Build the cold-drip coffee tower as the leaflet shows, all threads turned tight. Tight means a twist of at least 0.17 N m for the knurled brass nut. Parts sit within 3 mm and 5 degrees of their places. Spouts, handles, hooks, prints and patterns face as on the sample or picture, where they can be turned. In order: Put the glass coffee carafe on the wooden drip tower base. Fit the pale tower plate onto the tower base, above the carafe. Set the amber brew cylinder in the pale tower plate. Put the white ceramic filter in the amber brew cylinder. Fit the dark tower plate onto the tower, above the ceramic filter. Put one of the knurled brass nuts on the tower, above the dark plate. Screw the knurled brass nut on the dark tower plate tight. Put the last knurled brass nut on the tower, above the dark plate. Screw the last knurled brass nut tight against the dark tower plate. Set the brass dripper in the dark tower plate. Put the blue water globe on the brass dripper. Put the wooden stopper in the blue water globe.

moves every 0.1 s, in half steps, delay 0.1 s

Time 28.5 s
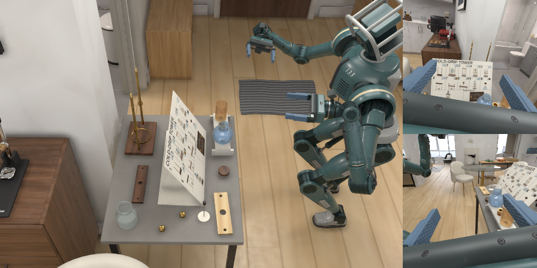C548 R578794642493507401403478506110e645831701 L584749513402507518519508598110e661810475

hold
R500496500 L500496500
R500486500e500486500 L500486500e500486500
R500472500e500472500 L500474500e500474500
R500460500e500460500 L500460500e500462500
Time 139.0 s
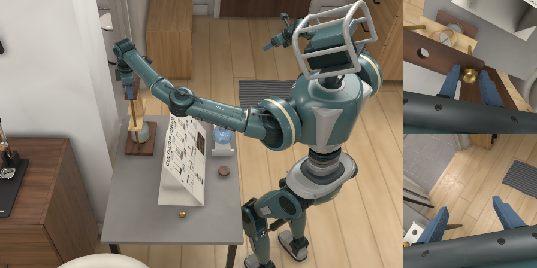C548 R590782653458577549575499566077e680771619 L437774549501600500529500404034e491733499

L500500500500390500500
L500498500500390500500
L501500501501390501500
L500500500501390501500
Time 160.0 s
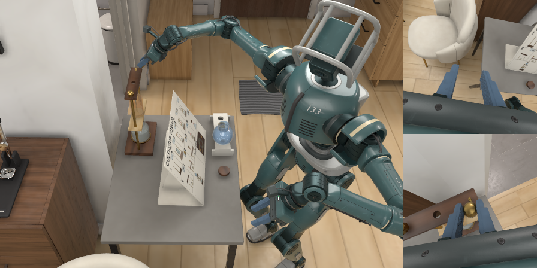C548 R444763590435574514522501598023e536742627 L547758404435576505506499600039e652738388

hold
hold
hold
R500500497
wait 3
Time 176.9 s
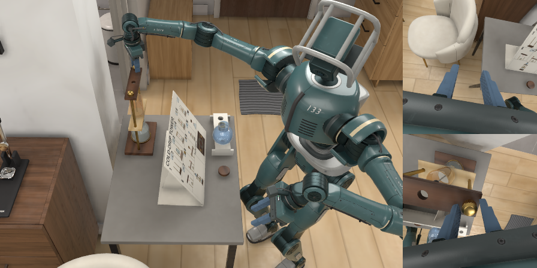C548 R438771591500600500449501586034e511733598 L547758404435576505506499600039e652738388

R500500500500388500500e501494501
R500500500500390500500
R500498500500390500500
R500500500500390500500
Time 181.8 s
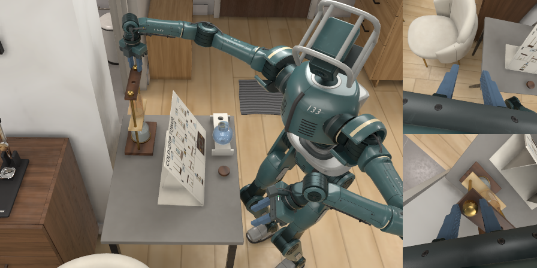C548 R438771591500600499588500453034e511733599 L547758404435576505506499600039e652738388

R500500500500392500500e500492500
R500500500500390500500
R500498500500390500500
R500500500500390500500
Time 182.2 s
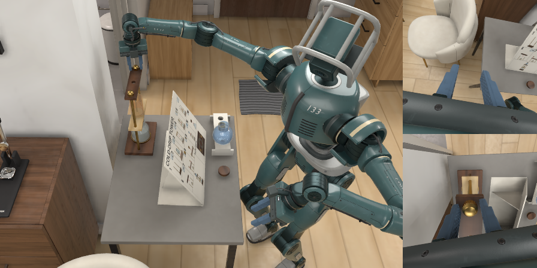C548 R438771591500600499596500529034e511732599 L547758404435576505506499600039e652738388

R500500500500390500500
R500500500500390500500
R500500500500390500500
R500500500500390500500
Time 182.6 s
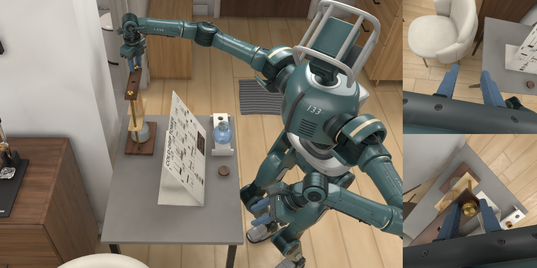C548 R438771591500600499546501589034e511732599 L547758404435576505506499600039e652738388

R500500500500390500500
R500500500500392500500
R500500500500392500500
R500500500500390500500
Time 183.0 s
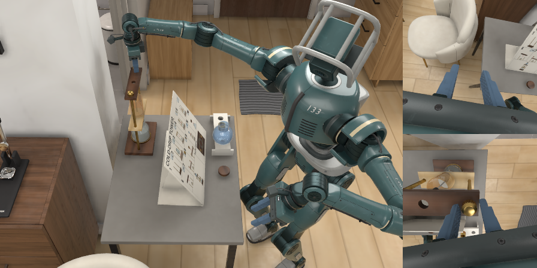C548 R438771591500600499468501595034e511732598 L547758404435576505506499600039e652738388

R500500500500390500500
R500500500500390500500
R500500500500392500500
R500500500500392500500
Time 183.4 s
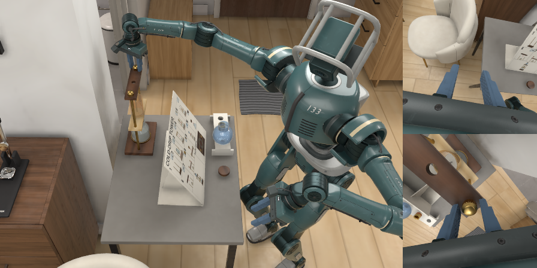C548 R438771591500600500410500543034e511733599 L547758404435576505506499600039e652738388

R500500500500390500500e501494501
R500500500500390500500
R500500500500398500500
R500500500499434499500
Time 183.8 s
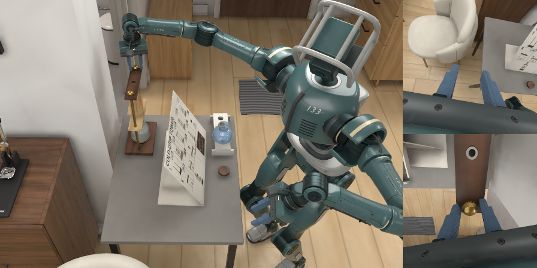C548 R438771591500600500403500475034e511732599 L547758404435576505506499600039e652738388

hold
R500500500500496500500
R500500500500500500466
R500500500
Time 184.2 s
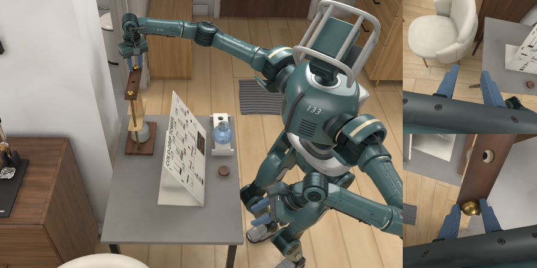C548 R438771591500600499415500448034e511732599 L547758404435576505506499600039e652738388

hold
hold
hold
hold
R501500499500544500500
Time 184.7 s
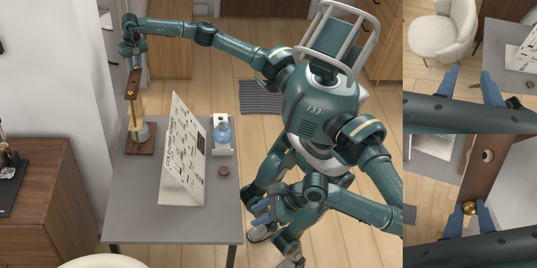C548 R438771591500600499414500448024e511732598 L547758404435576505506499600039e652738388

R501500499500590500500
R501500499500610500500
R500500500500610500500
R500500500500610500500
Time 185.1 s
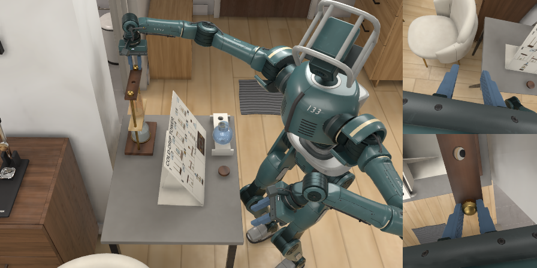C548 R438771591500600499400500507024e511732599 L547758404435576505506499600039e652738388

R500500500500610500500
R499500499500610500500
R499500499500612500500
R499500499500610500500e499494499
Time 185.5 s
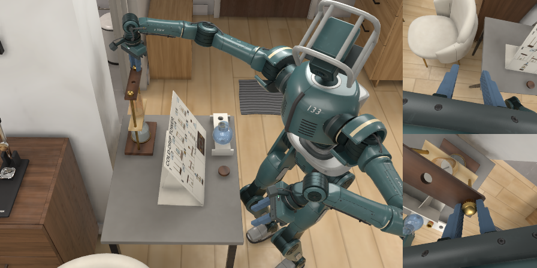C548 R439771591500600499435501576024e511733599 L547758404435576505506499600039e652738388

R497500500500612500500
R497500500500610500500
R499502501500610500500
R499502501500612500500
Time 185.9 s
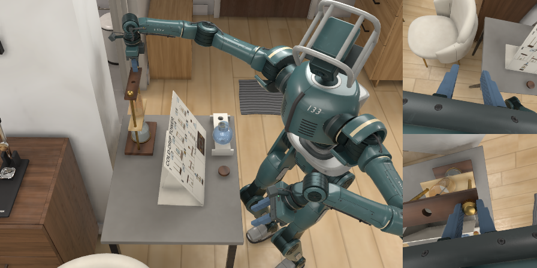C548 R439771590500600499510501600024e511732599 L547758404435576505506499600039e652738388

R499500501500612500500
R497500503500610500500
R497500503500610500500
R497500503500612500500
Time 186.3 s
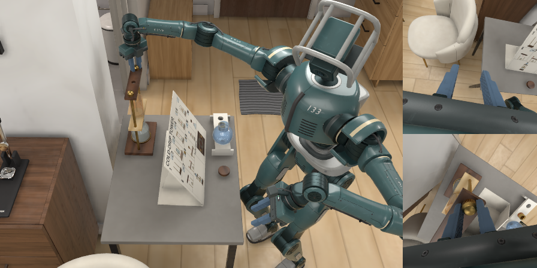C548 R439771590500600499578500562024e511733599 L547758404435576505506499600039e652738388

R499500504500610500500
R499500504500610500500
R499500504500612500500e500494500
R500500503500612500500
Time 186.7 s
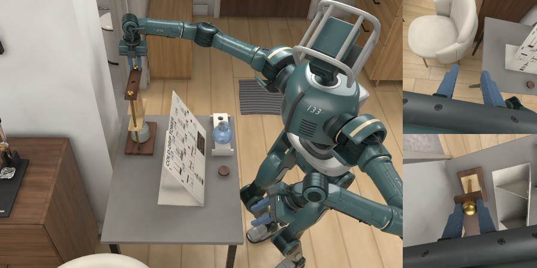C548 R438771590500600499599500487024e511733599 L547758404435576505506499600039e652738388

R500500503500612500500
R502500504500610500500
R502500504500604500510
R502500504500566500500
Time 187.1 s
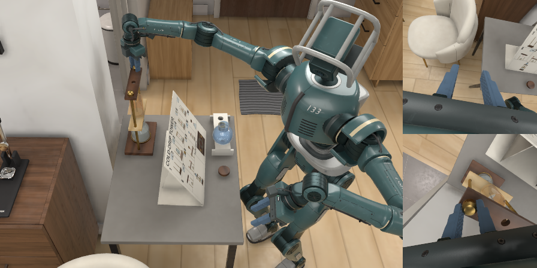C548 R438771590500600499560499420024e511732599 L547758404435576505506499600039e652738388

R501500501500526500500
hold
hold
hold
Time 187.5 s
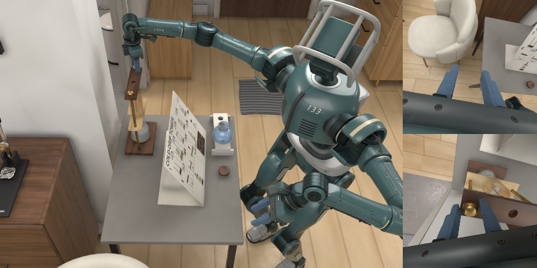C548 R438771591500600499542499409034e511733599 L547758404435576505506499600039e652738388

R500500500500456500500
R500500500500412500500
R500500500500392500500
R500500500500392500500
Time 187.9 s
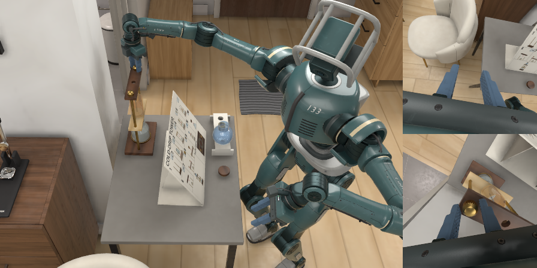C548 R438771591500600499574500433034e511733599 L547758404435576505506499600039e652738388

R500500500500392500500
R499500499500392500500
R499500499500392500500
R500500500500392500500
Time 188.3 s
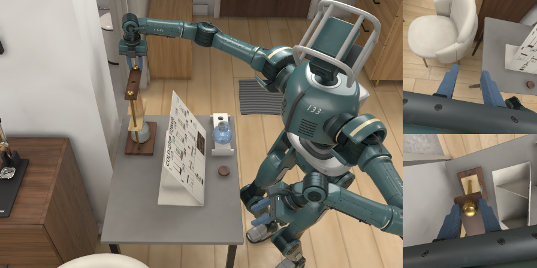C548 R438771591500600499600500505034e511733599 L547758404435576505506499600039e652738388

R500500500500392500500e504494501
R500500500500392500500
R500500500500392500500
R500500500500392500500
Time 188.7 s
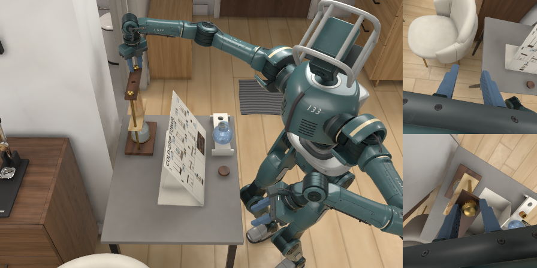C548 R438771591500600499567500574034e511732599 L547758404435576505506499600039e652738388

R500500500500392500500
R500500500500392500500
R500500500500392500500
R500500500500392500500
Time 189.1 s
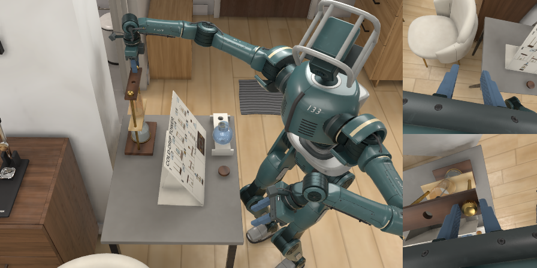C548 R438771591500600499495501600034e511732599 L547758404435576505506499600039e652738388

R500500500500392500500
R500500500500392500500
R500500500500392500500
R500500500500392500500
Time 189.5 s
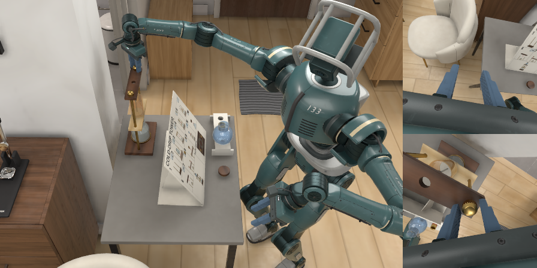C548 R438771591500600500426500567034e511732599 L547758404435576505506499600039e652738388

R500500500500394500500
R500500500499392499500
R499500501499392499500
R500500500500400500500
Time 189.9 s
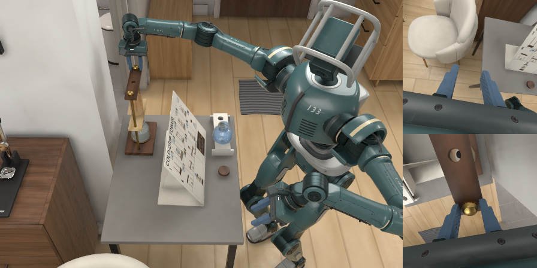C548 R438771591500600499400500495034e511733599 L547758404435576505506499600039e652738388

R500500500500436500500
R500500500500474500500
hold
R500500500500500500467
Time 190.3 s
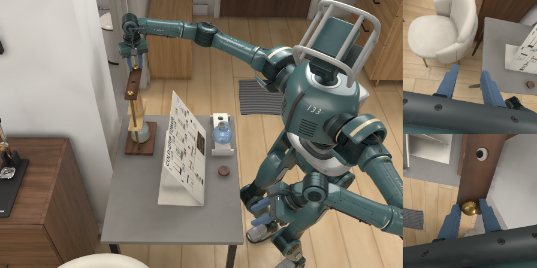C548 R438771591500600499409500458034e511733599 L547758404435576505506499600039e652738388

hold
hold
hold
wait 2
R500500500500544500500e504492501
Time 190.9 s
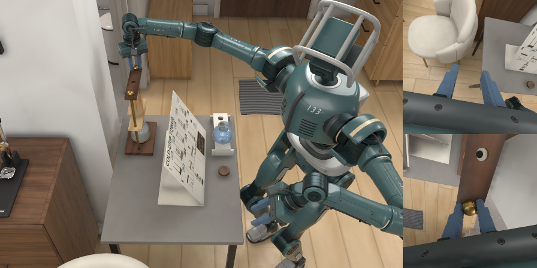C548 R438771591500600499409500458024e511733599 L547758404435576505506499600039e652738388

R500500500500586500500
R500500500500606500500
R500500500500608500500
R500500500500606500500
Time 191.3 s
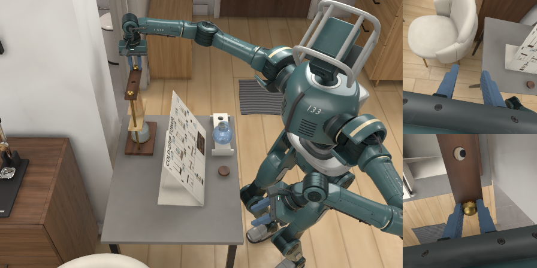C548 R438771591500600499400500507024e511732599 L547758404435576505506499600039e652738388

R500500500500606500500
R500500500500608500500
R500500500500608500500
R499500501500606500500
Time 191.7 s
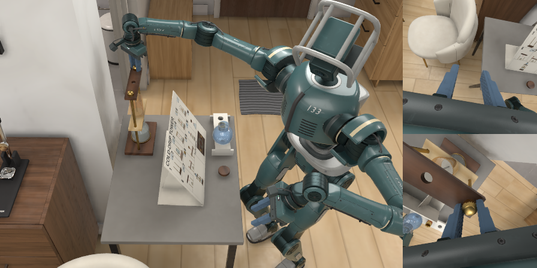C548 R439771591500600499434501575024e511732599 L547758404435576505506499600039e652738388

R499500501500608500500
R499500501500608500500
R499500501500608500500
R499500501500608500500
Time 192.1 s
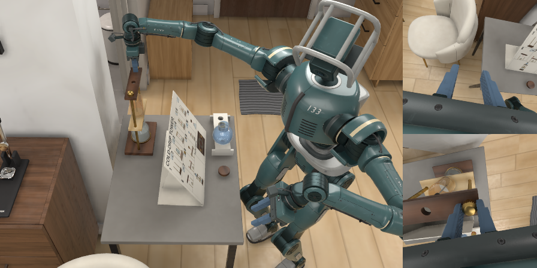C548 R439771590500600499505501600024e511733599 L547758404435576505506499600039e652738388

R499500501500608500500
R499500501500608500500
R499500501500608500500e499494499
R499500501500608500500
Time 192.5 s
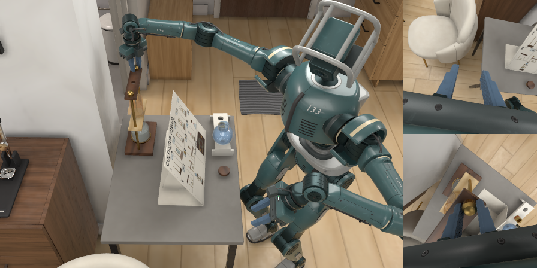C548 R438771590500600499574501567024e511733599 L547758404435576505506499600039e652738388

R500500503500608500500
R500500503500606500500
R500500503500606500500
R500500503500608500500
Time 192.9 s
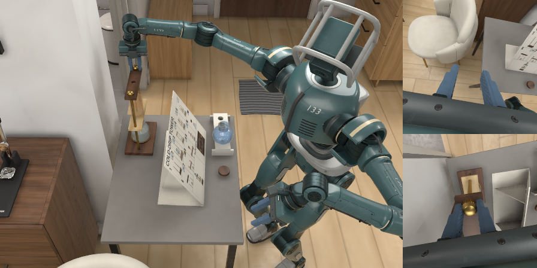C548 R438771590500600499600500496024e511733599 L547758404435576505506499600039e652738388

R500500503500608500500
R500500503500606500500
R500500503500600500510
R500500503500566500500
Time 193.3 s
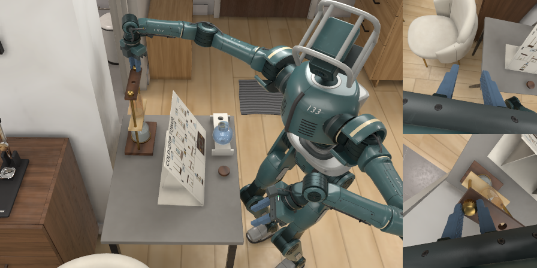C548 R438771590500600499569500427024e511733599 L547758404435576505506499600039e652738388

R501500501
hold
hold
hold
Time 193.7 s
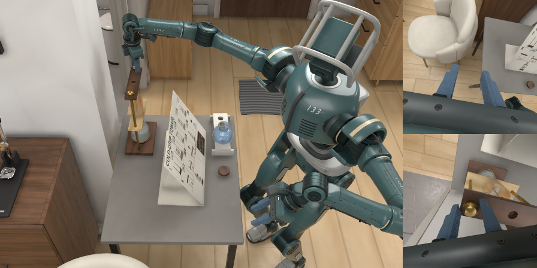C548 R438771591500600499545500411034e511733599 L547758404435576505506499600039e652738388

R500500500500458500500
R500500500500416500500
R500500500500396500500e500492500
R500500500500394500500
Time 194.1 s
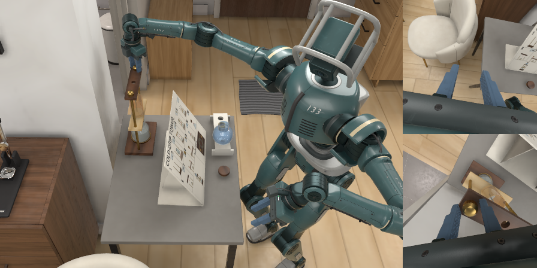C548 R438771591500600499575500434034e511733599 L547758404435576505506499600039e652738388

R500500500500394500500
R500500500500396500500
R500500500500396500500
R500500500500394500500
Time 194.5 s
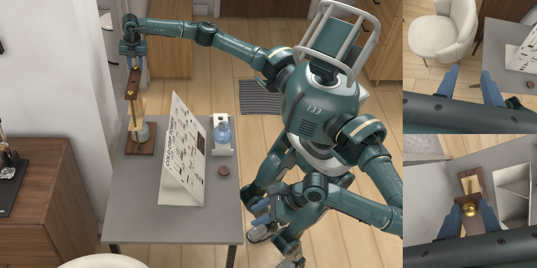C548 R438771591500600499600500505034e511732599 L547758404435576505506499600039e652738388

R500500500500396500500
R500500500500396500500
R500500500500394500500
R500500500500394500500
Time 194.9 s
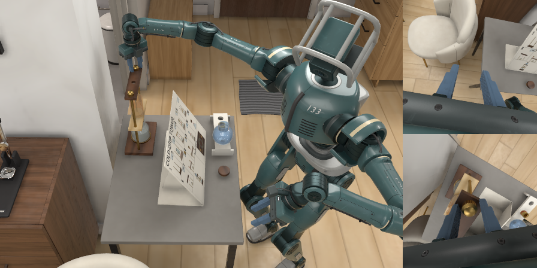C548 R438771591500600499569501573034e511732599 L547758404435576505506499600039e652738388

R500500500500396500500
R500500500500394500500
R500500500500394500500
R499500499500394500500
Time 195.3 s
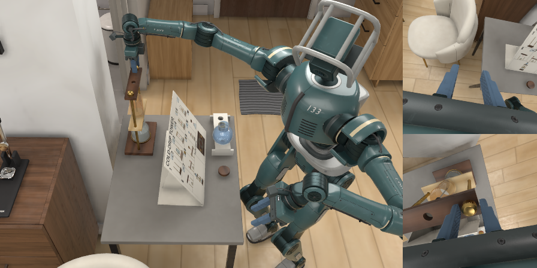C548 R438771591500600499499501600034e511733599 L547758404435576505506499600039e652738388

R499500499500394500500
R500500500500396500500
R500500500500396500500
R500500500500394500500e501496501
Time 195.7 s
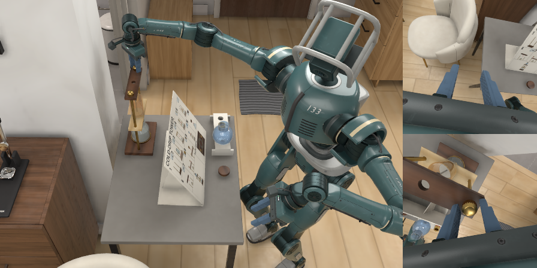C548 R438771591500600500430500572034e511733598 L547758404435576505506499600039e652738388

R500500500500394500500
R500500500500396500500
R501500501500396500500
R500500500500402500500
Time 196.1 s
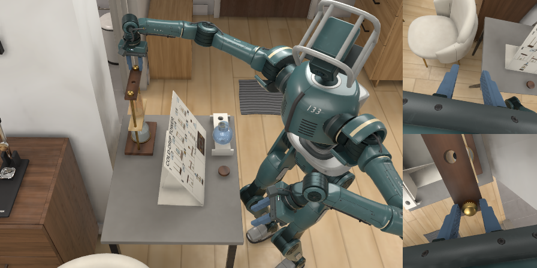C548 R438771591500600500400500503034e511732599 L547758404435576505506499600039e652738388

R500500500499438499500
R500500500499476499500
R500500500500496500500
R500500500500500500466
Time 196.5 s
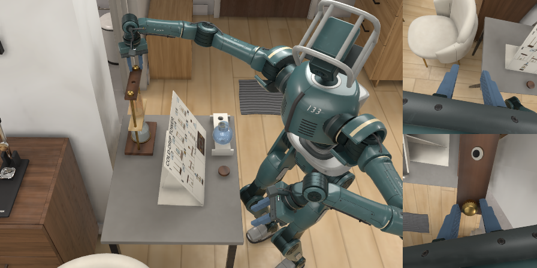C548 R438771591500600499406500466034e511733599 L547758404435576505506499600039e652738388

hold
hold
hold
hold
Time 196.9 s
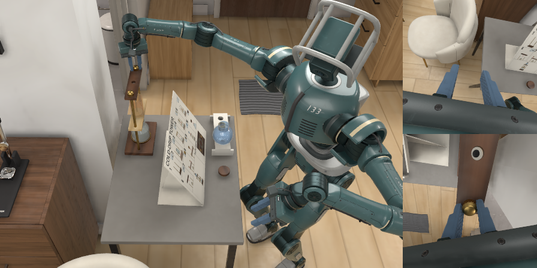C548 R438771591500600499406500466024e511733599 L547758404435576505506499600039e652738388

hold
R500500500500546500500
R500500500500590500500
R500500500500608500500
R500500500500610500500
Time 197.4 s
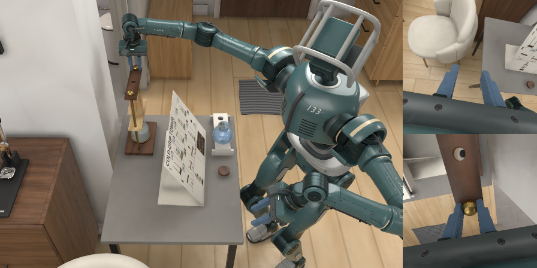C548 R438771591500600499400500507024e511733599 L547758404435576505506499600039e652738388

R500500500500612500500e501494501
R500500500500612500500
R500500500500612500500
R499500501500612500500
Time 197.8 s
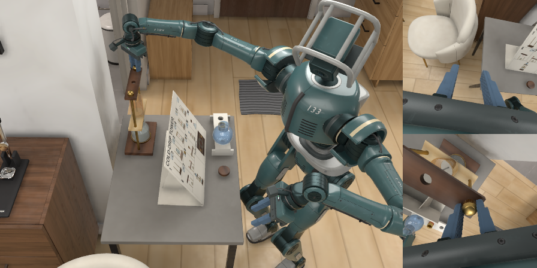C548 R438771591500600499436501577024e511732599 L547758404435576505506499600039e652738388

R499500501500612500500
R499500501500612500500
R499500501500610500500
R499500501500612500500
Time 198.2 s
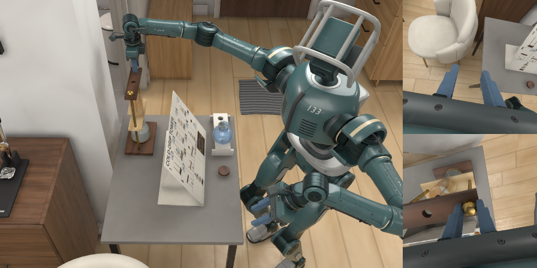C548 R439772590500600499511501599024e511733599 L547758404435576505506499600039e652738388

R499500501500612500500
R499500501500612500500
R499500501500610500500
R499500501500612500500
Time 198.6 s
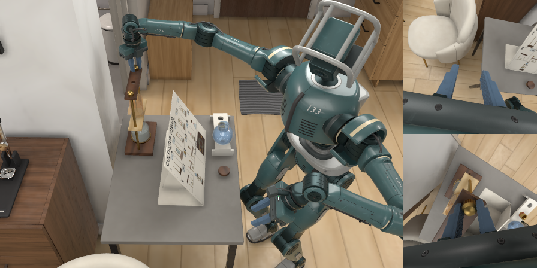C548 R438772590500600499580500560024e511733599 L547758404435576505506499600039e652738388

R500500503500612500500e500492500
R500500503500612500500
R500500503500612500500
R500500503500612500500
